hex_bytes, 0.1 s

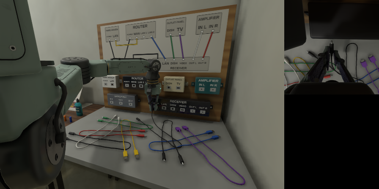R 63 266 716, 4 99 11, 94 0 -34, 11. Base. Camera 1130, 0 25 97, 100 2 0

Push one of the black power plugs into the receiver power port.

8268058137FD801820FC9800800800
